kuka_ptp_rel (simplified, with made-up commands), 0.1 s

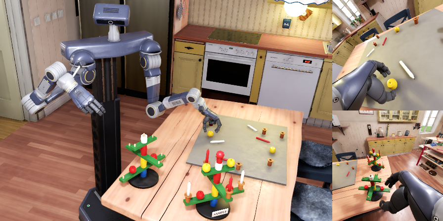R joints 74 78 -44 96 98 -90 32, 460 -302 363, 0 58 -82, 100 0 0, 46, tips 15 16 125, 23 77 126, 6 78 126, -10 40 66, -21 39 59. L joints 1 18 19 103 -25 -87 35, 475 380 53, 8 -4 -100, -50 -87 0, 48, tips 15 -15 124, 24 -78 125, 7 -78 125, -10 -40 66, -21 -39 60. Torso joints 692. Base. Camera 1701 -850 1063, -71 53 -46, 57 82 4

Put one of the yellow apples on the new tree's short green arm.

R: GRIP(46.2)
L: PTP_REL {A1 -0.13, A2 -0.66, A3 0.00, A4 -0.46, A5 0.10, A6 0.93, A7 0.60}
L: GRIP(48.0)
